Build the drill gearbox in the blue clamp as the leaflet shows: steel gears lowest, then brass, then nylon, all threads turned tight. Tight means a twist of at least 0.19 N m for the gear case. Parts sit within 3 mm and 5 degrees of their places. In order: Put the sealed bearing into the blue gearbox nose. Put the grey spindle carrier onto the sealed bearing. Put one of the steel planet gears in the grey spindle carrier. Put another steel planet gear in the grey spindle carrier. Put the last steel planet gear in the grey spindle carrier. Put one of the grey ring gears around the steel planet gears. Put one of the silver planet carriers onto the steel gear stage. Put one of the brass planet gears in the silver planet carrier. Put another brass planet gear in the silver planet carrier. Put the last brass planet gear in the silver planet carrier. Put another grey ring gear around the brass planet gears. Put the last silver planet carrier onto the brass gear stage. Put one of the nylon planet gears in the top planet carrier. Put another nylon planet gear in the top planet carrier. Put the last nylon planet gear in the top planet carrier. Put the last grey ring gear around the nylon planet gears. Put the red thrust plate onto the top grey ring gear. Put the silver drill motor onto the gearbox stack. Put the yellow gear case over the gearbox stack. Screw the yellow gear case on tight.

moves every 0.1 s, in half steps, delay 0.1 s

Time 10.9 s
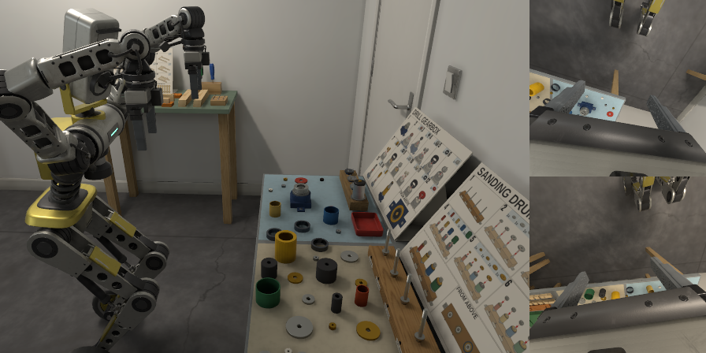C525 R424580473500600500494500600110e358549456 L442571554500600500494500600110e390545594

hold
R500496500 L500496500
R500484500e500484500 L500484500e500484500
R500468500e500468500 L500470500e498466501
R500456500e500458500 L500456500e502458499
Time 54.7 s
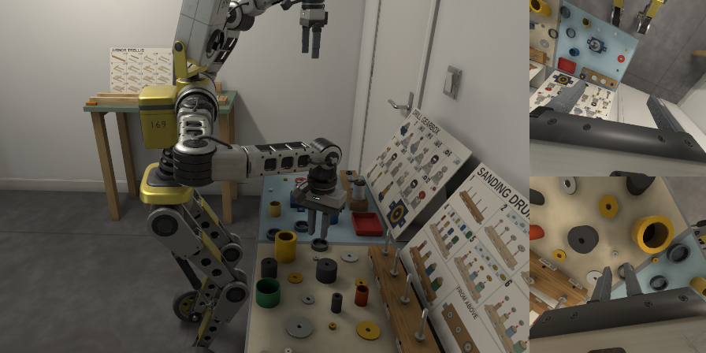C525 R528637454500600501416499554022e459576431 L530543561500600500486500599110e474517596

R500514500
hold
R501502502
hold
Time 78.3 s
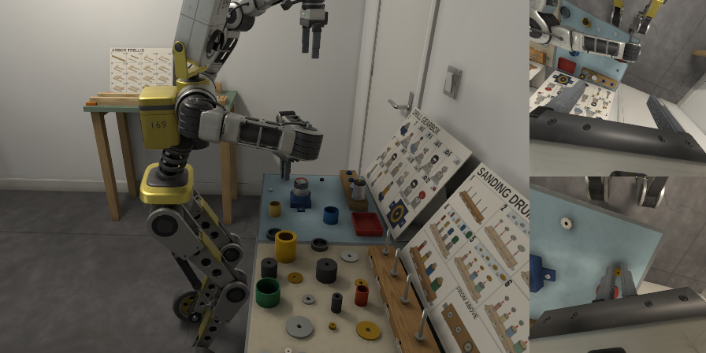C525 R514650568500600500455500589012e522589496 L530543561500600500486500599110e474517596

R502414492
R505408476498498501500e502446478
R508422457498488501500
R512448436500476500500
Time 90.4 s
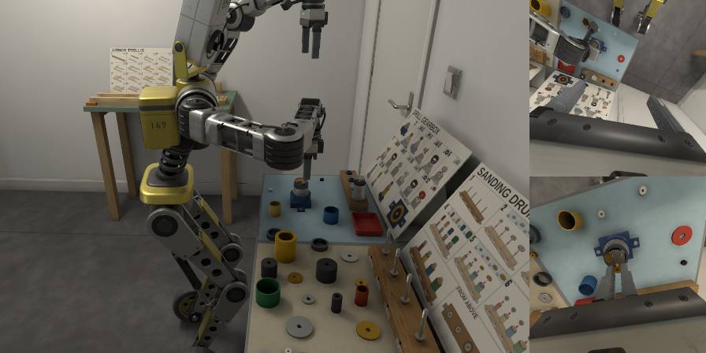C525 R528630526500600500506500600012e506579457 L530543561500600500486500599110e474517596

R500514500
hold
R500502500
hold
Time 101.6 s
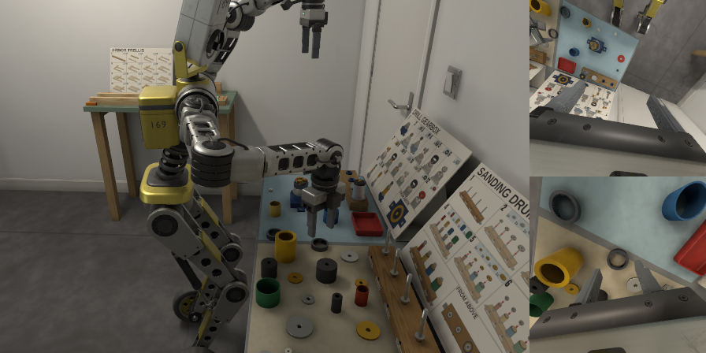C525 R532640466500600500579500561058e468578433 L530543561500600500486500599110e474517596

R500546500
R500538500
R498530501
R500522500
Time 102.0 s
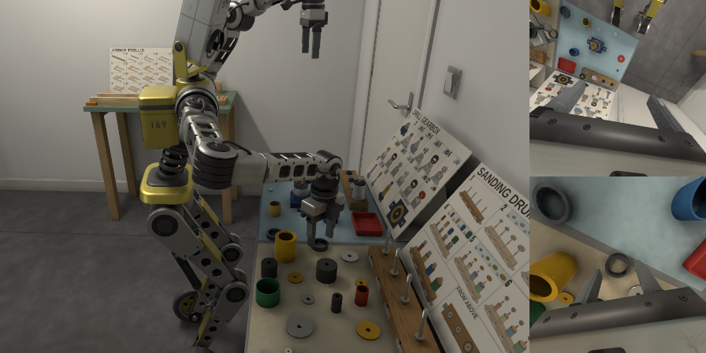C525 R532649466500600500579500561058e469579434 L530543561500600500486500599110e474517596

R500512500
hold
hold
hold
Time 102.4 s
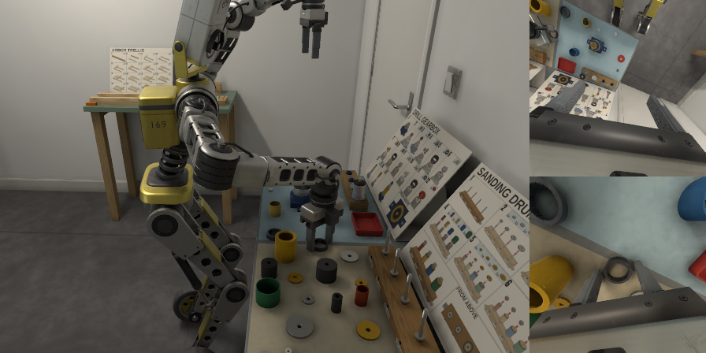C525 R532652466500600500579500561058e470579434 L530543561500600500486500599110e474517596

R500498500500500500460
R500500500500500500460
R500500500500500500460
R500500500500500500490
R500492500500500500490
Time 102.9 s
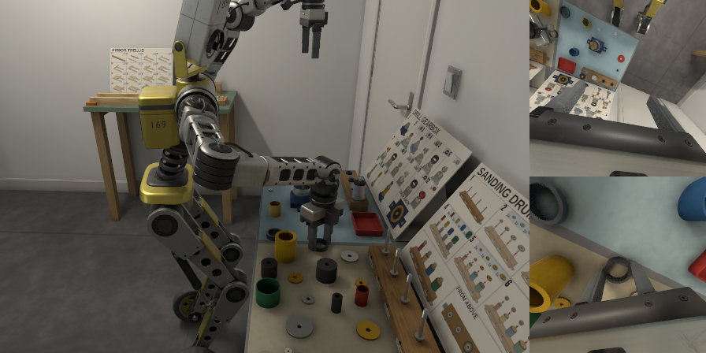C525 R532652466500600500579500561045e470579434 L530543561500600500486500599110e474517596

R502476499500500500490
R501452502
R499428503
R498416513
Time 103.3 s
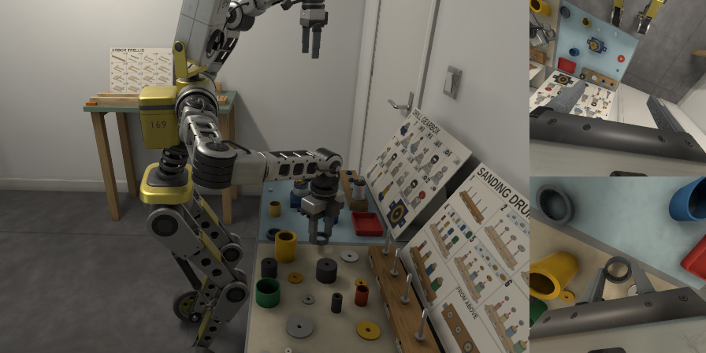C525 R532644466500600500580500561045e469579433 L530543561500600500486500599110e474517596

R496414530501496502500
R495430544500488500500
R495456549500474500500
R494478554500466500500e529496506
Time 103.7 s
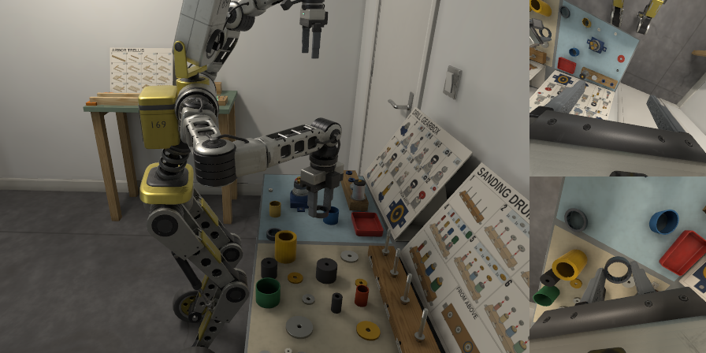C525 R531628473501600500576500566045e470577434 L530543561500600500486500599110e474517596

R492490562501464502500e535496510
R490496572500464500500e542498513
R491500577500464500500e547502517
R490502579500464500500e551500521
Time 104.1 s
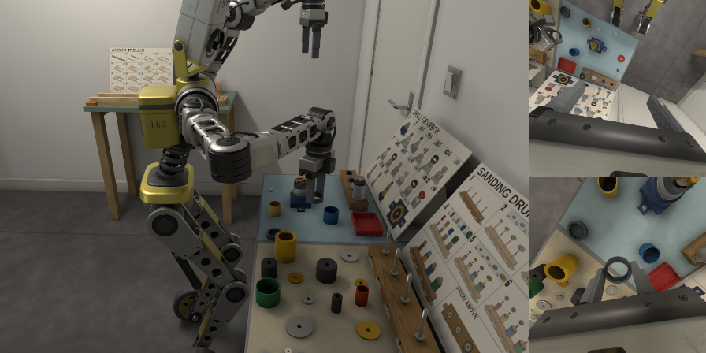C525 R529626485500600500558500582045e477577436 L530542561500600500486500599110e474516597

R489502578501464502500
R489500578503464501500
R490502579502464499500
R490502579500464500500
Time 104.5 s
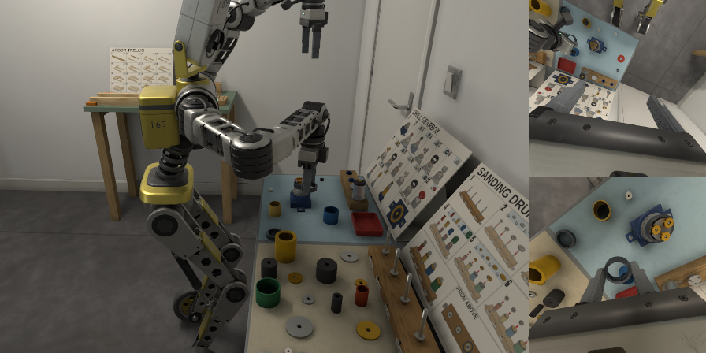C525 R527626504500600500531500595045e488577442 L530543561500600500486500599110e474517596

R492502578500464500500
R491502569500466500500
R492502560500472500500
R493500545500480500500
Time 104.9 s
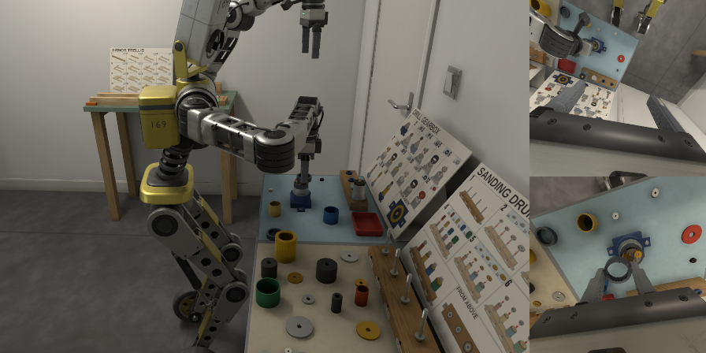C525 R525627520500600499505501600045e500578451 L530543561500600500486500599110e474517596

R495500528502486499500e517494518
R499500514503492501500
R499500507
R500500504500498500500
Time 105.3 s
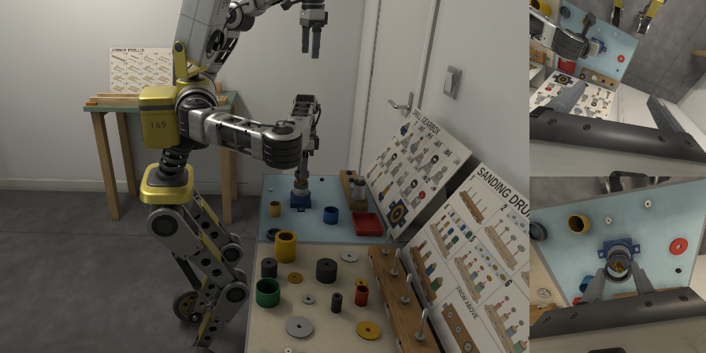C525 R524627525500600500496500600045e505578456 L530542561500600500486500599110e474517596

R499500503
hold
hold
R500508500
R500518500
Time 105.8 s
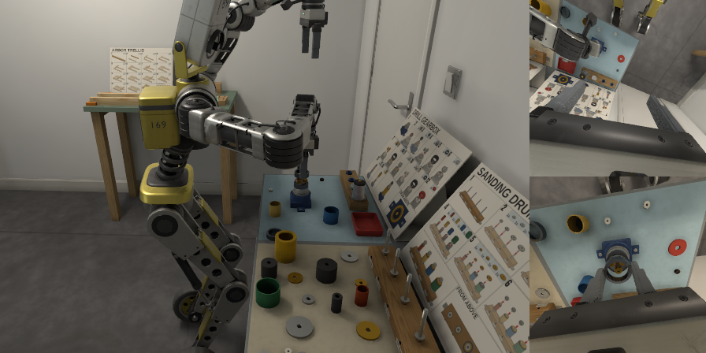C525 R524627526500600500495500600045e505578456 L530543561500600500486500599110e474517596

R500520500
R500516500
R500516500
R500518500
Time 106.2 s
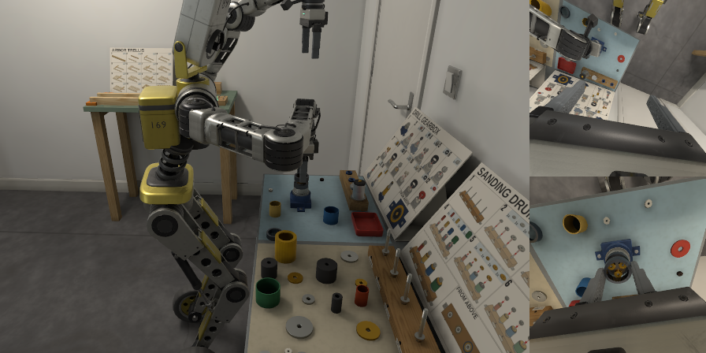C525 R524631526500600500496500600045e505579456 L530543561500600500486500599110e474517596

hold
hold
R500500500
hold
R500502500500500500510
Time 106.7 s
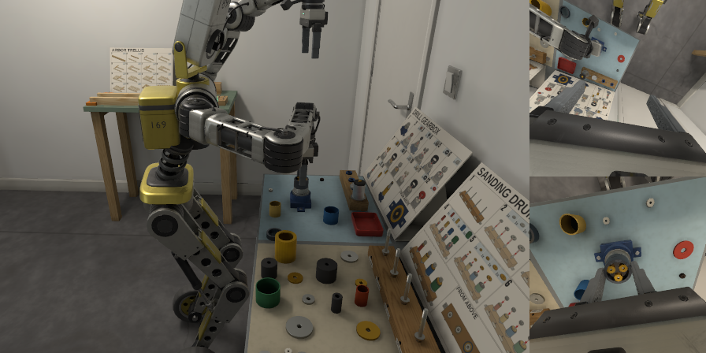C525 R524633526500600500496500600045e505580456 L530543561500600500486500599110e474517596

hold
hold
hold
R500496500
R500478500
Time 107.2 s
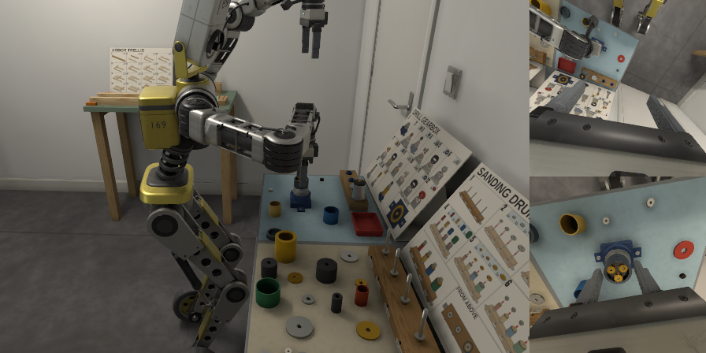C525 R524633526500600500496500600055e505580456 L530543561500600500486500599110e474517596

R504460500
R522448506500498500500
R543448510500492500500
R569464516500482500500
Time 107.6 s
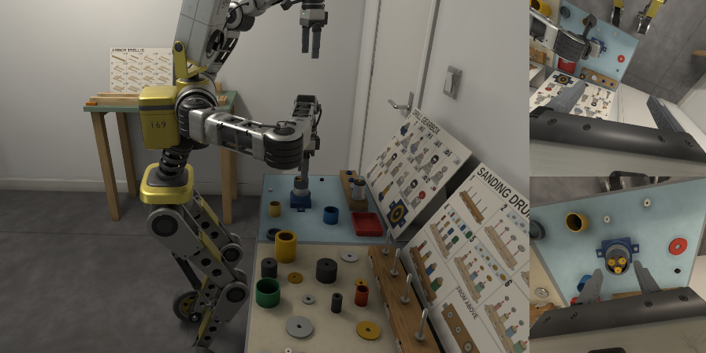C525 R525628526500600500495500600055e506578457 L530542561500600500486500599110e474517596

R587484519500474500500
R595496522500472500500e533492550
R598500522500472500500e533492555
R601500523499472498500e531494558
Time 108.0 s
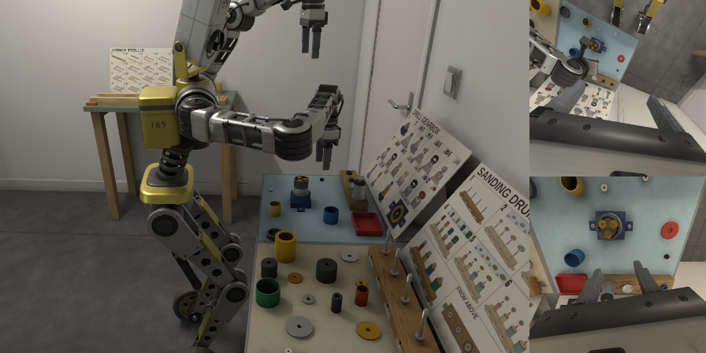C525 R540621530500600500481500598055e512575466 L530543561500600500486500599110e474517596

R598506522499472498500
R588526521501474497500
R573546516501478497500
R547556510499488498500
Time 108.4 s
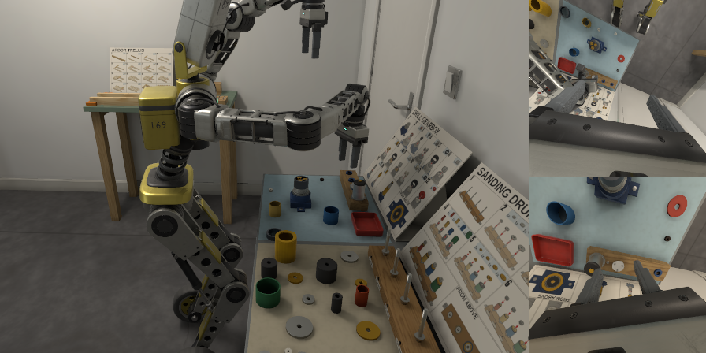C525 R561622535499600500462500592055e519576479 L530543561500600500486500599110e474518596

R524556505499496498500
R508544502
R502530499
R500518500
